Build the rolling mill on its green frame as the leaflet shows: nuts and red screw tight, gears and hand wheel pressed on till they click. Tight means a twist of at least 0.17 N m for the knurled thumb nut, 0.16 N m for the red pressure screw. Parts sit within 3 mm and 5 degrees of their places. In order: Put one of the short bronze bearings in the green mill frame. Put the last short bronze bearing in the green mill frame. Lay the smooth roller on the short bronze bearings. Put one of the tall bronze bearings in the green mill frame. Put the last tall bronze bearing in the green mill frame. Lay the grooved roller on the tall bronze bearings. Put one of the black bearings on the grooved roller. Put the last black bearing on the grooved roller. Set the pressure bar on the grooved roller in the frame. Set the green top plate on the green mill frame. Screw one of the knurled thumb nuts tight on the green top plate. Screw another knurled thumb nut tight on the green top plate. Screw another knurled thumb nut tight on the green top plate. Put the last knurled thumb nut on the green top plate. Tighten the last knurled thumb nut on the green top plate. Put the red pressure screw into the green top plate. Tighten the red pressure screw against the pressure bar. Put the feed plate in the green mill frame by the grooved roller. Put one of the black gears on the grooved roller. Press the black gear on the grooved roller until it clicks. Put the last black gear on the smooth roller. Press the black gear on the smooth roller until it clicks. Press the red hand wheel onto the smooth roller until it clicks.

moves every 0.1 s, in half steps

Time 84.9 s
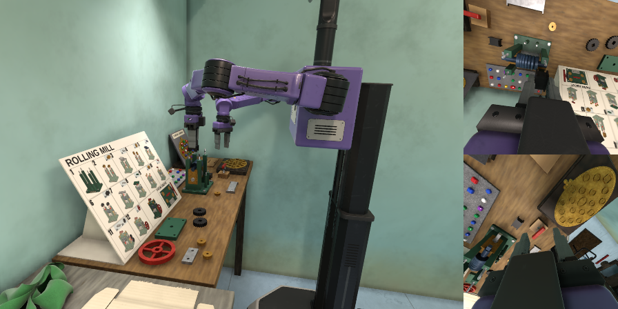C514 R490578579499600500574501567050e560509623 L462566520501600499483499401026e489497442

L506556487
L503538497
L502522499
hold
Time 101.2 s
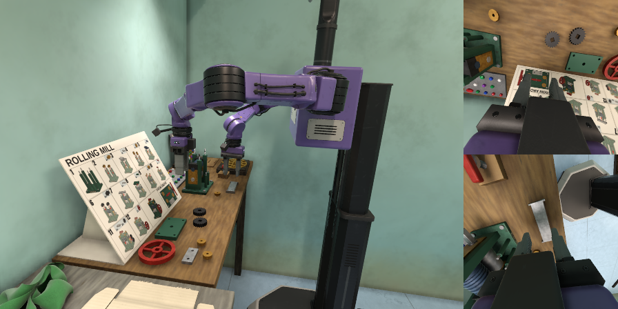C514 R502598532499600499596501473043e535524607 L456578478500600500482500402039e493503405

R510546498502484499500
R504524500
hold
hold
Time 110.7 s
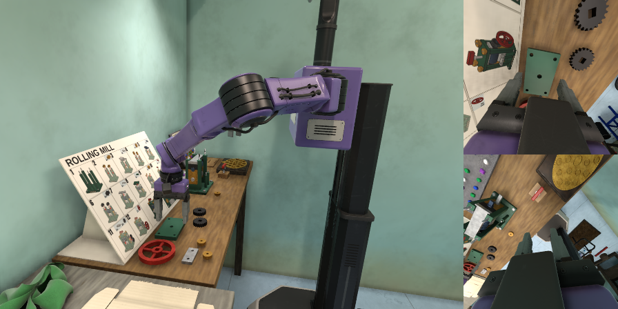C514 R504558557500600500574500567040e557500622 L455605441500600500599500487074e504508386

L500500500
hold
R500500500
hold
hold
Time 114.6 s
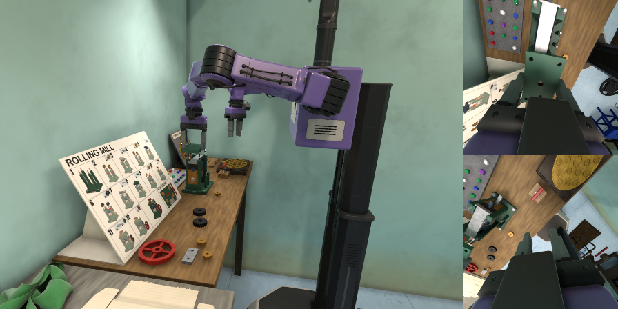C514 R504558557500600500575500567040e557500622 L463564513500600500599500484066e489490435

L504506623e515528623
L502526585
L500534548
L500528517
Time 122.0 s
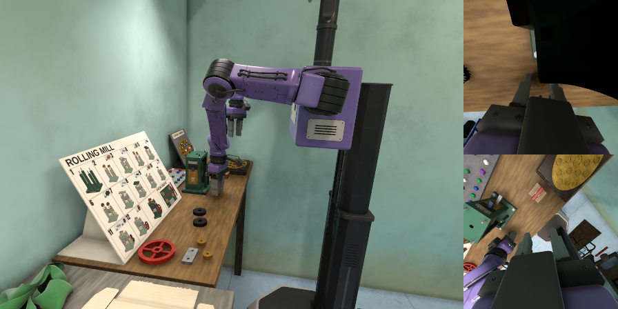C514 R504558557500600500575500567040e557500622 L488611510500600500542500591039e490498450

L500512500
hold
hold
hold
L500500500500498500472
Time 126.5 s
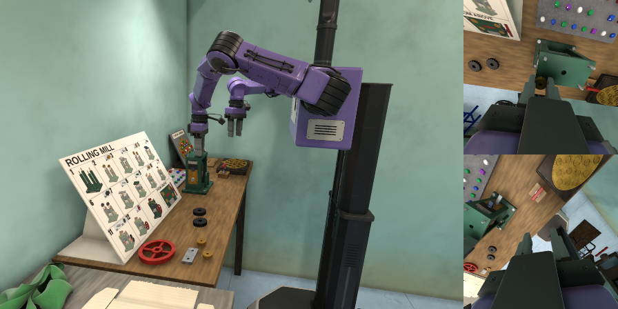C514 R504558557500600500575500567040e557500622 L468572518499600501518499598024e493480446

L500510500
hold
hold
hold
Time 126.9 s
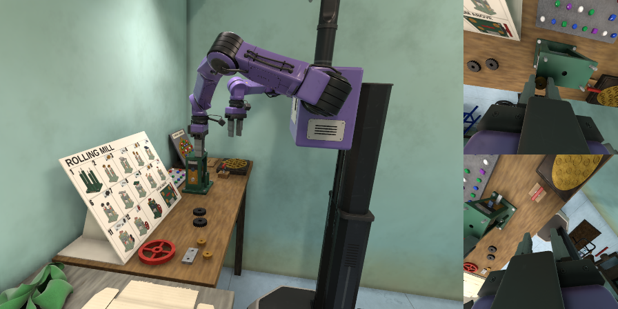C514 R505558557500600500575501567040e557500622 L468573518499600501518499598024e493481446

L500502500500516500504
L500500500501536502500e493514492
L500500500501568502500
L500500500501596502500e486532480
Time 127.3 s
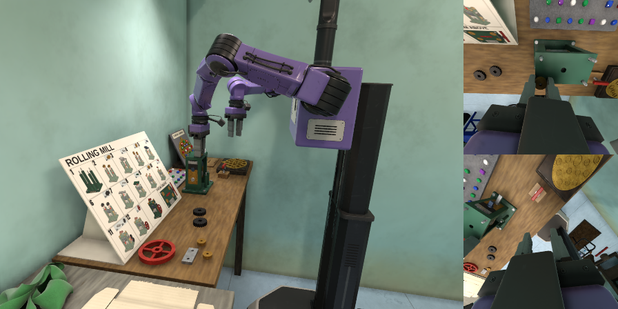C514 R505558557500600500575500567040e557500622 L468573518499600501532500595024e492482445

L500500500500612500500
L500502500498610501510e486540482
L506502504498580501503
L508502510
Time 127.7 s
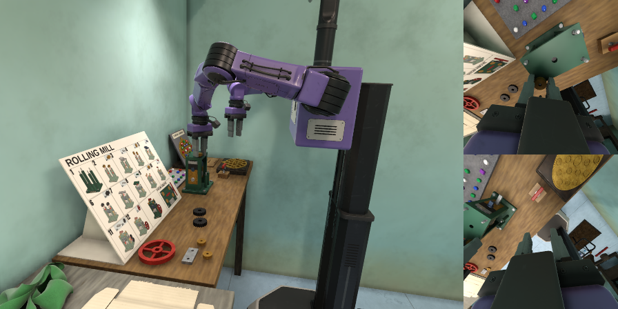C514 R504558557500600500575500567040e557500622 L468573518499600501580500560027e490487442

L488500529
L468500539
L475500514502502499500
L500500472
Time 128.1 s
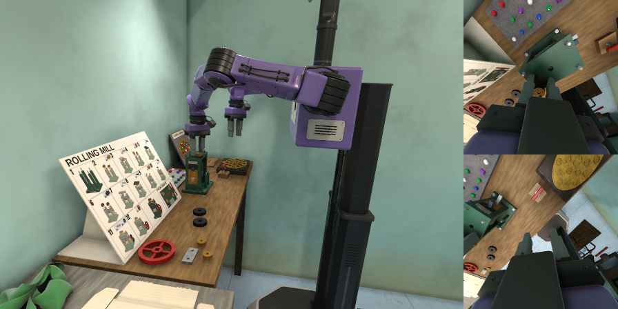C514 R504558557500600500575500567040e557500622 L465573521499600501583500556027e490490446

L531500438e496476435
L549500433e497474434
L533500470e499488477
L504498522e501508523
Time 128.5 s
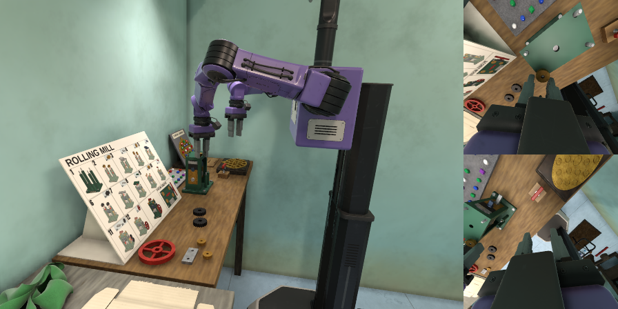C514 R505558556500600500575500567040e557500622 L470573514499600502583500556027e490486437

L470500559
L452500569
L468500528
L497500475
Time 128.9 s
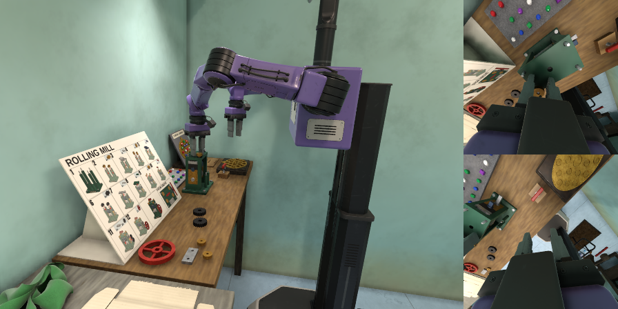C514 R504559557500600499575501567040e557500622 L465573522500600501583500556027e490490446

L531500436
L548500431e497474434
L531500470e500488472
L503498523e502504521
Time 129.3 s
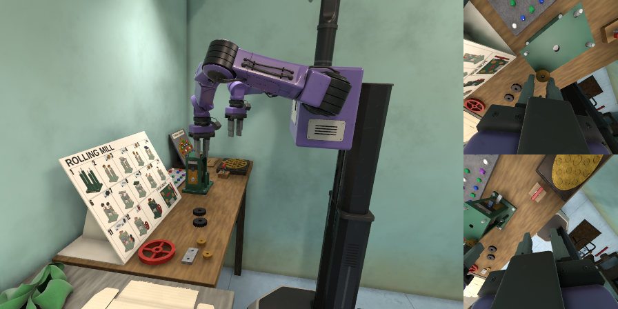C514 R505558556500600500575500567040e557500622 L470573514499600502583500556027e490486438

L471500561e502526559
L453500566
L469500525
L496500474
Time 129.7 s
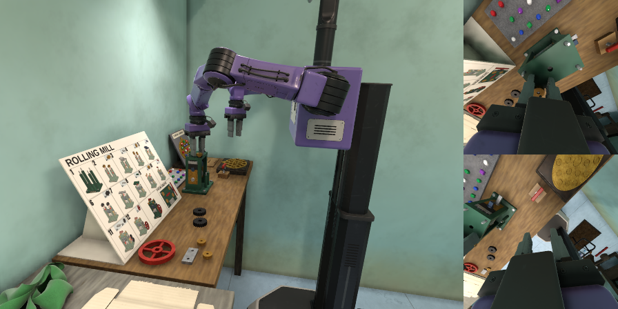C514 R504559557500600499575501567040e557500622 L465573522500600501583500556027e490490446

L531500436
L549498433e497474434
L531498470
L503498523
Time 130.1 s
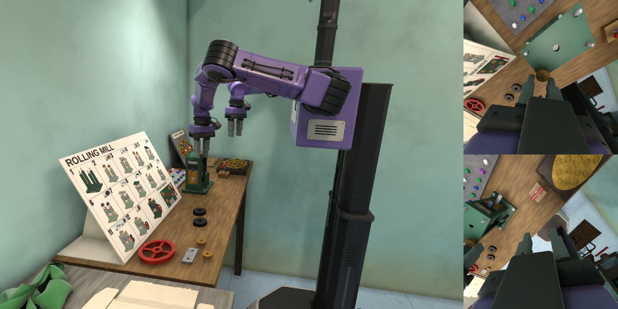C514 R505558556500600500575500567040e557500622 L470573514499600502583500556027e490486437

L471500561
L453500566
L469500525
L496500474e496498474
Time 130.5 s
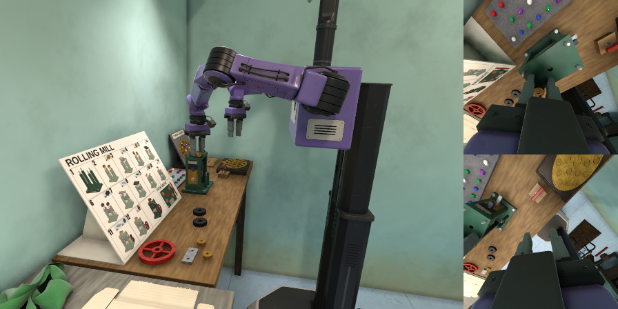C514 R504559557500600499575501567040e557500622 L465573522500600501583500556027e490489446

L531500436e495480438
L549500433e497474434
L531500470e500486474
L503500523e501506525
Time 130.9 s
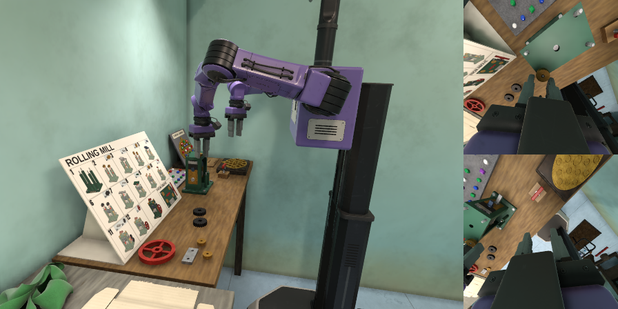C514 R505558556500600500575500567040e557500622 L470573514499600502583500556027e490486437

L471500561e503524561
L453500566e503530568
L467500526e500516528
L496500474e497496475
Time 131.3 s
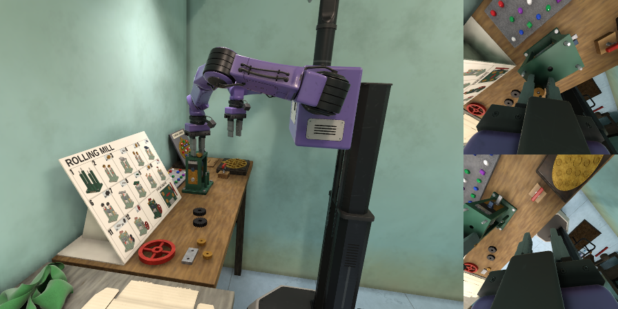C514 R504559557500600499575501567040e557500622 L465573522500600501583500556027e490490446

L529498437e496476437
L549498433e499470434
L531500470e500484474
L504500522e503502523
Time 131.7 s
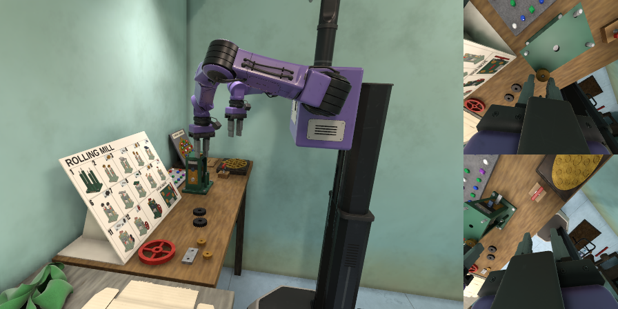C514 R505558556500600500575500567040e557500622 L470573514499600502583500556027e490486437

L471500561e503524561
L453500566e503532568
L468500528e500518528
L497500475e497496475
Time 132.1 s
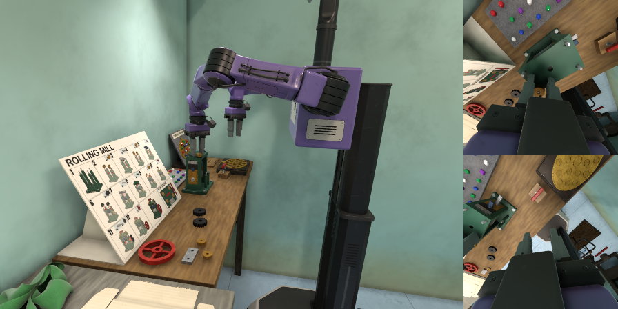C514 R504559557500600499575501567040e557500622 L465573522500600501583500556027e490490446

L531500436e496474437
L548498431e499470432
L531498470e500482474
L504498522e503502523
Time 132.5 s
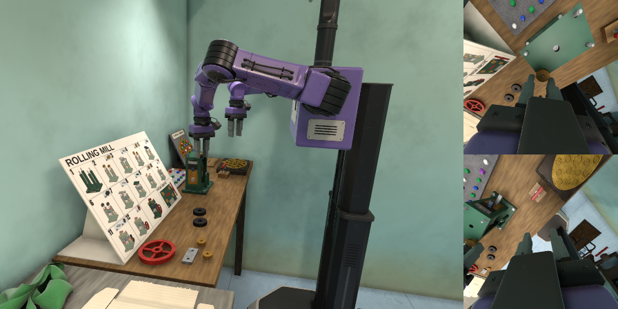C514 R505558556500600500575500567040e557500622 L470573514499600502583500556027e490486437

L471500561e503524561
L453500566
L467500526
L496500474
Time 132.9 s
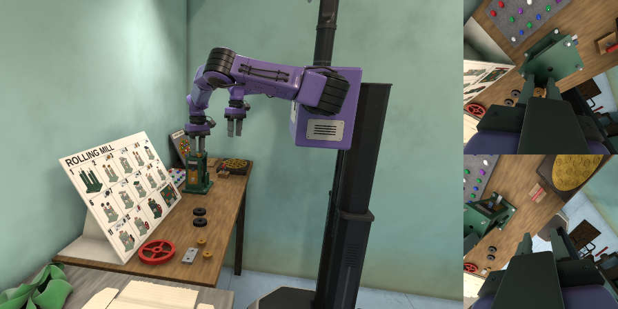C514 R504559557500600499575501567040e557500622 L465573522500600501583500556027e490490446

L531500436
L548498431e497472434
L531498470e500486472
L503498523e500510522
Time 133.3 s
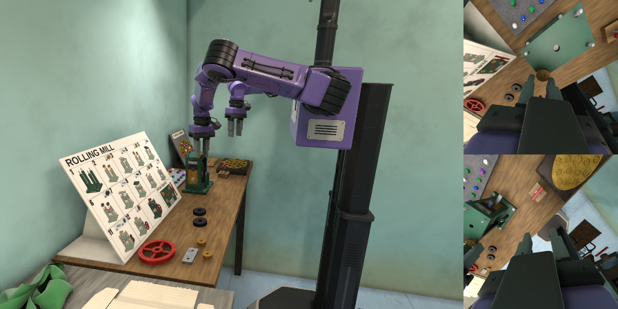C514 R505558556500600500575500567040e557500622 L470573514499600502583500556027e490486437

L471500561
L454500568
L469500525
L496500474
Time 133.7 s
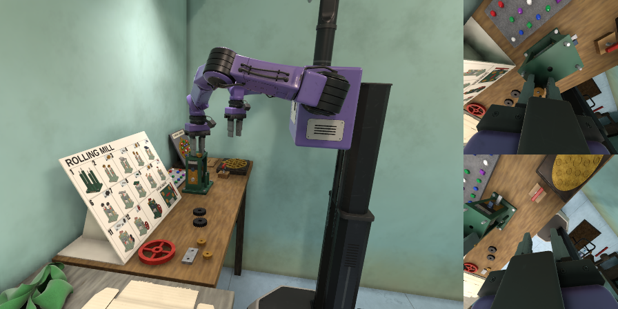C514 R504559557500600500575500567040e557500622 L465573522500600501583500556027e490490446

L531500436e496476437
L548500431e497474434
L529500469e499488470
L500498515e501502514
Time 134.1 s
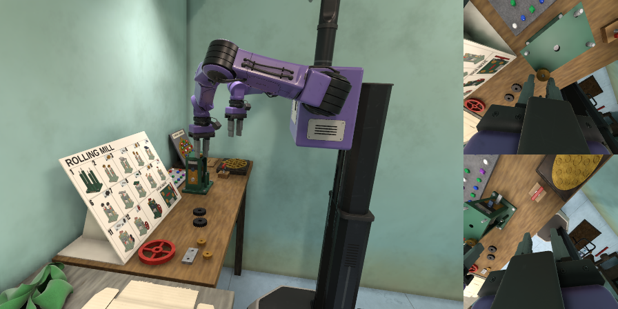C514 R505558556500600500575500567040e557500622 L470573513499600502583500556027e490486437

L486500536e501512534
hold
hold
hold
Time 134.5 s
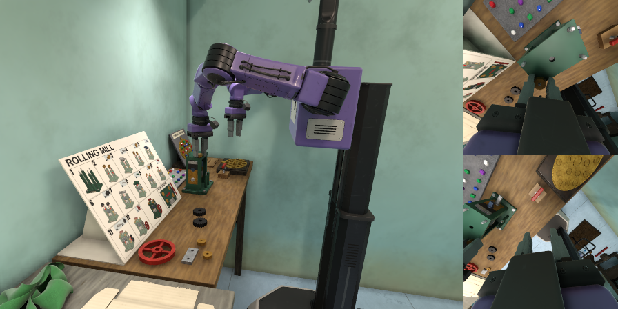C514 R504559557500600499575501567040e557500622 L468573518499600501583500556027e490488442

hold
hold
hold
L504500505
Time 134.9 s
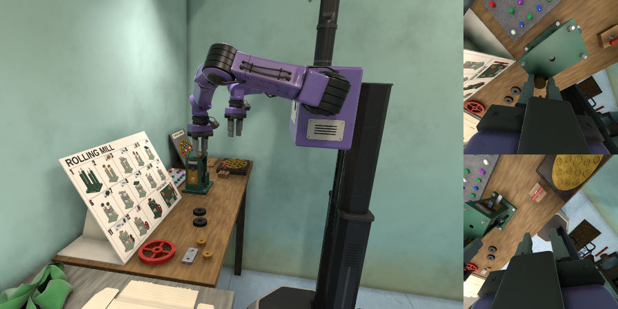C514 R504558557500600500575500567040e557500622 L468573518499600501583500556027e490488442

L504500509
L485498527
L468498539
L475498514
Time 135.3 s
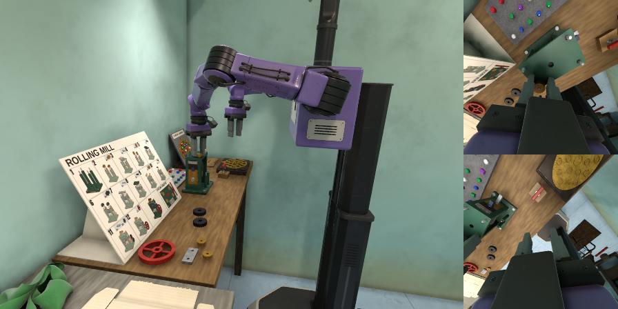C514 R504558556500600500575500567040e557500622 L466573520499600501583500556027e490489445

L498500473e496496469
L529502439e496478435
L549500433e497474434
L533500470e500486474
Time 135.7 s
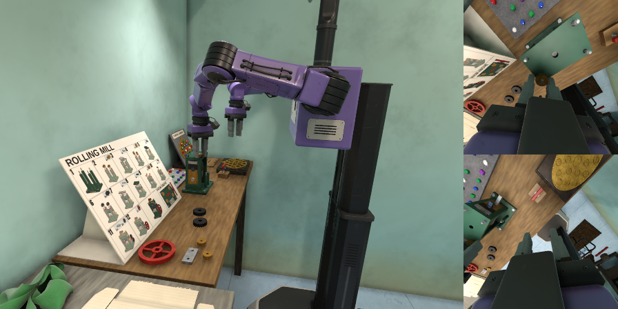C514 R505558557500600499575501566040e557500622 L469573514499600501583500556027e490487439

L504498522e501506525
L471500561e503524561
L452500569e504530569
L468500528e500516528
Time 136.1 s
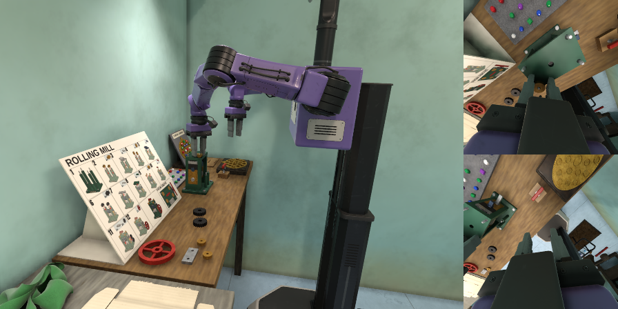C514 R504558557500600500575500567040e557500622 L466573521500600501583500556027e490489444

L497500475e497496475
L531500436e496476437
L548500431e499468434
L528500467e500486472
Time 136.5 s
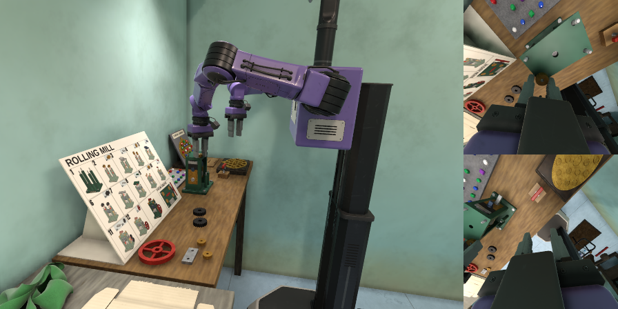C514 R505558557500600500575501567040e557500622 L470573514499600501583500556027e490487439

L501498513
L485500534
L483500528498502501485
L490500513498514501500
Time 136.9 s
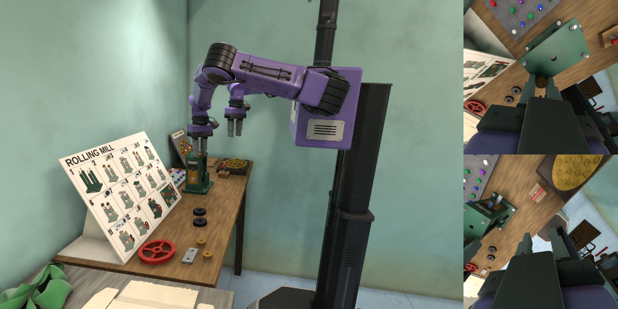C514 R504558557500600500575500567040e557500622 L468573517499600501583500555023e490488441

L497498503500526500500
L498500501500538500500
L498500501501544502500
L498500501501546502500e496516489
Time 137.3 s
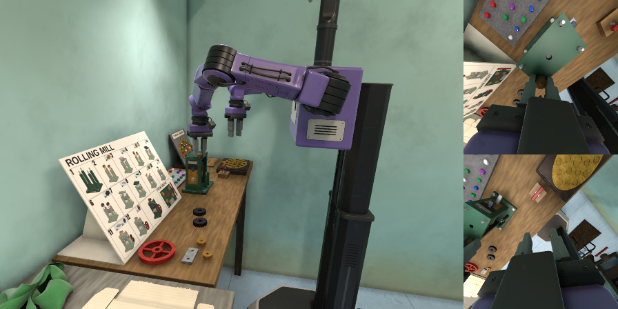C514 R505558557500600500575500567040e557500622 L468573517499600501592500538022e490489441

L498500501501548502500
L498500501500562500500
L498500501500580500500e494528490
L498500501501594502500
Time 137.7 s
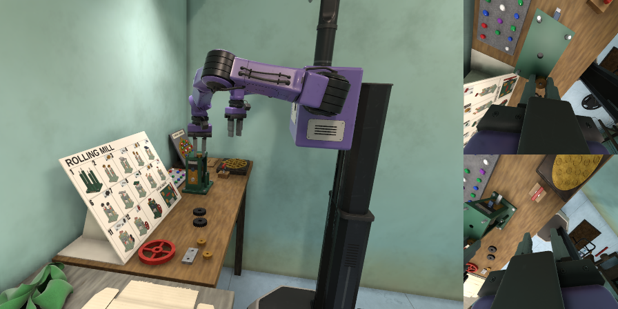C514 R505558557500600500575500567040e557500622 L468573517499600501600500505022e489492440

L498498501501602502500
L500498500501606502500e495530487
L500498500499606503500
L500498500499606503500e496530491
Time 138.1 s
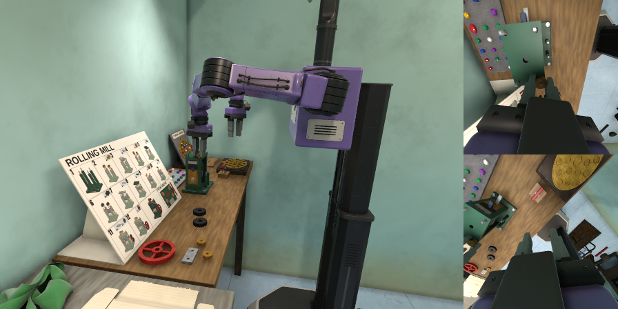C514 R504558557500600500575500567040e557500622 L468573517500600501587501450022e488496438

L500498500499606503500
L500498500501606502500e497532488
L500498500501602502500
L500498500501586502500
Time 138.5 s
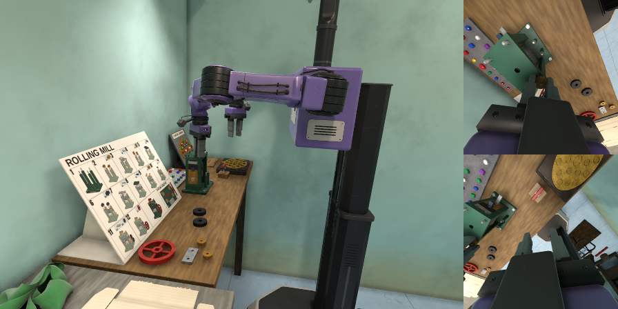C514 R504558557500600500575500567040e557501622 L468573517499600501548501412022e488501437

L500500500500488500500e501494502
hold
hold
hold
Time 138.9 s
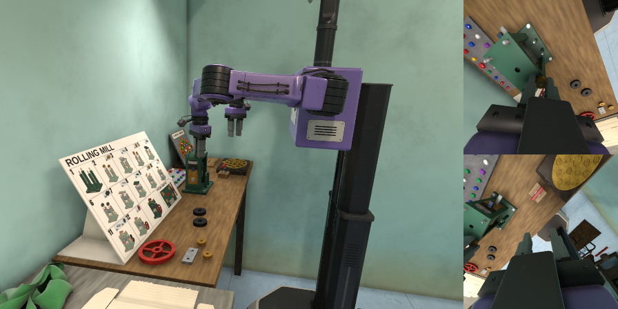C514 R505558557500600500575500567040e557501622 L468573517499600501556501417022e488500437

hold
L502500499500504500500
L502500499500514500500
L502500499500524500500
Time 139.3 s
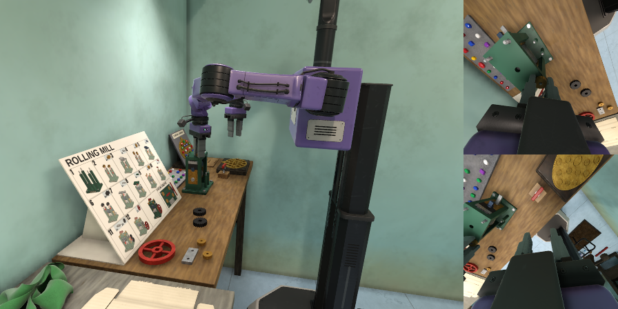C514 R504558557500600500575500567040e557501622 L468573517499600501554501416022e488500437

L502500499500528500500
L500500500500524500500
hold
hold
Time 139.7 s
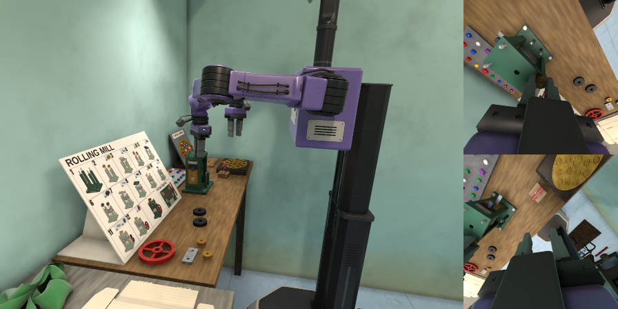C514 R505558557500600500575500567040e557501622 L468573517499600501546501411022e488501437

hold
hold
L502500499500498500511
L502496499500494500500
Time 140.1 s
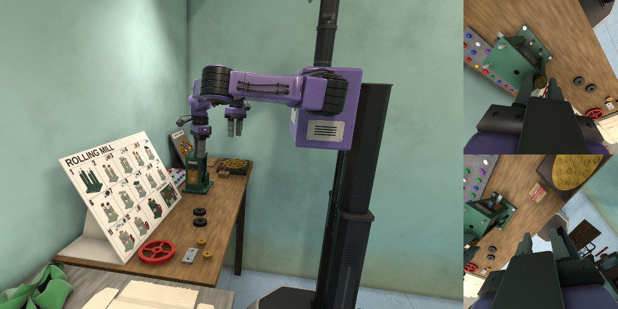C514 R504558557500600500575500567040e557501622 L468573517499600501546501411033e488501437

L501480497e499494498
L501460491500492500500e500484485
L507448458500484500500
L513446419500472500500
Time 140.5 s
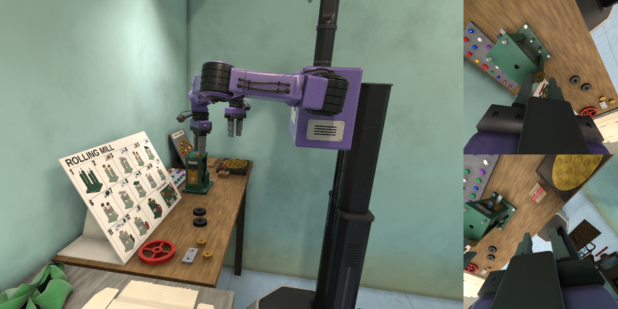C514 R504558557500600499575501567040e557500622 L468568515499600501551501414033e488499435

L518462383499462498500e511458386
L521480363499454498503e519470370
L522508356499452498500e527486367
L523532357499450498500e533500373
